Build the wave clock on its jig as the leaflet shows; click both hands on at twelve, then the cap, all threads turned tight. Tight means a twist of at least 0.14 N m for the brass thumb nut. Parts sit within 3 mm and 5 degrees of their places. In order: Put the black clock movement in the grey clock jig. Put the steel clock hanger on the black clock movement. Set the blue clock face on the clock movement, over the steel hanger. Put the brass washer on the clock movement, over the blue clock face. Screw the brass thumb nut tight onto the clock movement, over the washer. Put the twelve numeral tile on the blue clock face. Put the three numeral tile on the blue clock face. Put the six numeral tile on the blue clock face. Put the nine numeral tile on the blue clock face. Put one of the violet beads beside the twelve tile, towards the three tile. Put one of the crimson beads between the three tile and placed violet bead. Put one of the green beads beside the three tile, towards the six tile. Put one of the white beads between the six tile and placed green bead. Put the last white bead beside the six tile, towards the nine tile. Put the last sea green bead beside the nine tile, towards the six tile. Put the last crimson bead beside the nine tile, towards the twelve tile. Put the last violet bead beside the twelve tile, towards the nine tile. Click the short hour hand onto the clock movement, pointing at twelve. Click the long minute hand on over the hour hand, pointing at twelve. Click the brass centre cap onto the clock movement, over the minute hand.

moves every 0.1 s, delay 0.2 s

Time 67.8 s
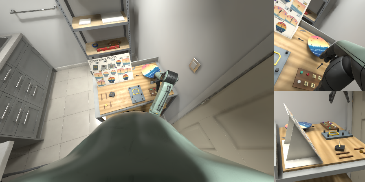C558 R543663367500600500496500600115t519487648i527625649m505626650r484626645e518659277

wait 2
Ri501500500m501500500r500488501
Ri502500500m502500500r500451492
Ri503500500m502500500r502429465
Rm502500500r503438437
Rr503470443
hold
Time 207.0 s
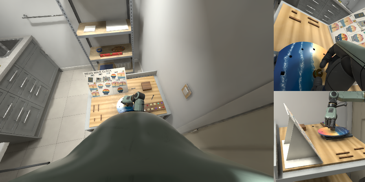C558 R476729347500600500403500526016t522532628i523581630m508553589r487549580e501665258

R499500499499458500500
R499500499499458499500
R499500499499458498500
R500500499499470499500
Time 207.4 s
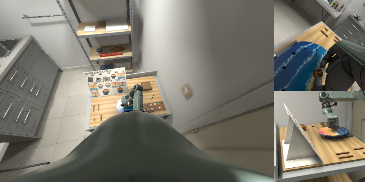C558 R476728346499600501407500462016t522532628i523581630m508553589r487549580e501661277

R500500499499487499500
hold
hold
hold
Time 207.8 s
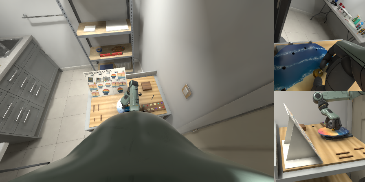C558 R476729346500600500432500427016t522532628i523581630m508553589r487549580e498656287

R500500500t500504500i500496500
R500500499t500505500i500495500
hold
Ri500495500
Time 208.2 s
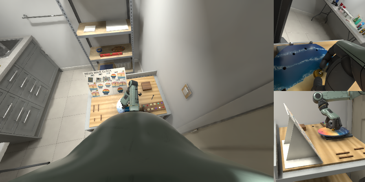C558 R476728346500600500432500427015t522532629i523580630m508553589r487549580e497656287

Rt501500500i500495500
R500500500500502500500t500496500
R500500501500514500500i500498500
R501500501500527500500t500502499i500498499r500500499
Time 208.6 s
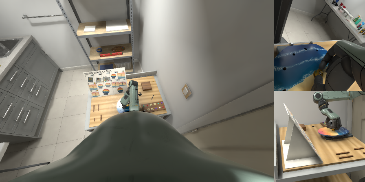C558 R476728346500600500432500427008t522536629i524574631m508553589r487549580e497657287

R501500501500532500500t501506499i501497498m500500496r500500496
R501500501501533500500t501508498i501495497
R501500501501533501500i501494497r500500496
R501501501500533501500t501505498m500500496r500500497
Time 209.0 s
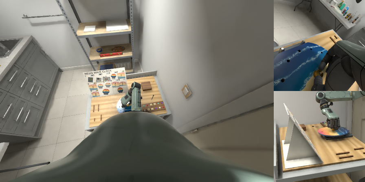C558 R476728346501600499411500454007t522536628i524572630m508553588r487549578e500660280

R501501500500532500500t501506498i501493498r500500497
R502500500501532500500m500500496r500500497
R502501500501533500500m500500496r500501497
R502501500501533500500i501493497r500501497
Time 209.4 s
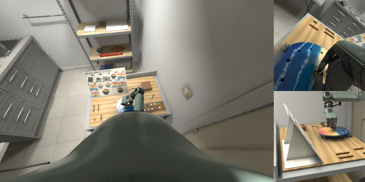C558 R476728346500600499400500503006t522537628i524572630m508553583r487549574e501664266

R502501500501532500500m500500497r500501497
R502501500501532500500m500500497r500501497
R502501500501531500500
R502501499500530499500m500501498r500501498
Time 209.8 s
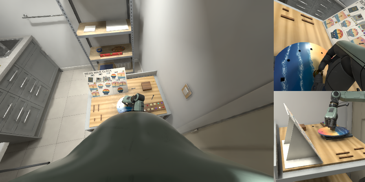C558 R477728346500600500414500551006t523537628i524572631m508553579r487550570e501666250

R502501499500528499500
R502501499501525500500
R501501499501524500500
R501501499500523499500
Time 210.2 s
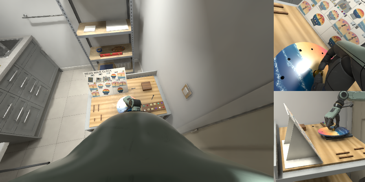C558 R477728346500600499447501585006t523537629i524572631m508554576r486551567e500666238

R501501499500522499500
R501501499500522500500
R501501499500523500500
R501501499500523500500
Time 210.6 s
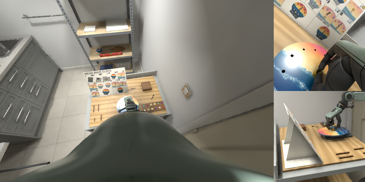C558 R477728346500600500480500598006t523537629i524571631m508554576r486551567e502666233

R501501499500523500500
R501501499500524500500
R501501499500525500500
R501501498500527500500
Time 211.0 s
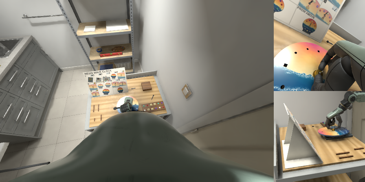C558 R478728346500600500516500599006t523537629i524571631m508554576r486551567e503666233

R501501498500529500500
R500501498499531500500
R500501498499532500500
R500501499500532500500
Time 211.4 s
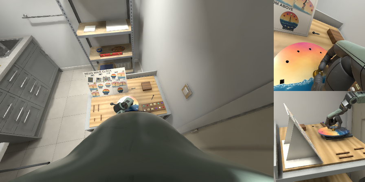C558 R478728345500600501554500584006t523537629i524571630m508554576r486551567e502666239

R499501499500533500500
R499501499499524500500
R500501499499510500500
hold
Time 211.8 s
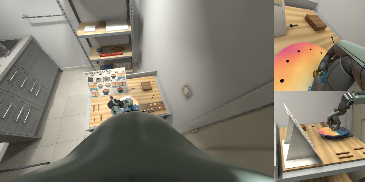C558 R478728345500600501588499547006t523537628i524571630m508554576r486551567e495666252

hold
Rt500505498i501495498
Rt500501499i500499499
Rt500499500i500501500
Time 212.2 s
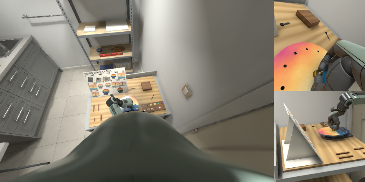C558 R477728345500600500592499539006t523537628i524571630m508554576r486551567e494666254

hold
Rt500498500i500501500
Rt500498500i500502500
Rt500496500i500504500
Rt500495500i499508500m500499504r500499504
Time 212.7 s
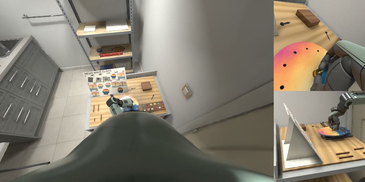C558 R478729345500600500592500539008t523536628i524572630m508554576r486551567e494666254

Rt499497500m500498508r500499506
Rt499500500m500498509r500500508
Rm500500508r500499507
Rm499501506r500499506
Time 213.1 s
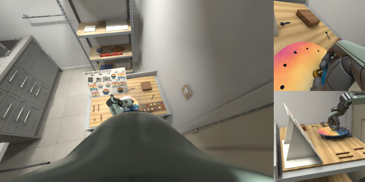C558 R478729345500600500592500539016t523531628i523580630m508552581r487550572e494666254

R500500501500496500500r500498504
R500500501500480500500
R500500501500466500500m500500501
R501499500500463500500r500500501
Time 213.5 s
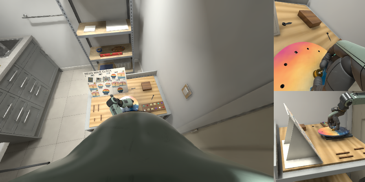C558 R478729345500600500589500545015t522532628i523581630m508553589r487549579e494666254

R501499500501464500500
R500499501501467500500
R500499501501470500500
R500500502501472501500
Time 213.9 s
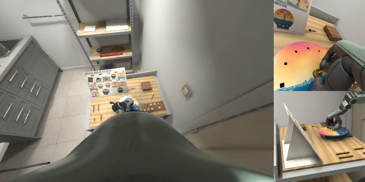C558 R478729345501600499552500585015t522532628i523581630m508553589r487548580e501666241

R500500501500474501500
R500500500500476500500
R500500500500477500500
R500499501500478501500
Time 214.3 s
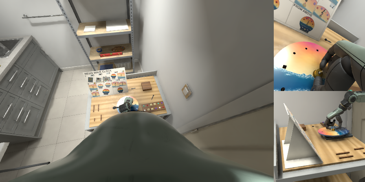C558 R478729346501600499513501599015t522532628i523581630m508553589r487548580e503666234

R499499501501478501500
R499500501501478500500
R500500501500478500500
R500500501500477500500
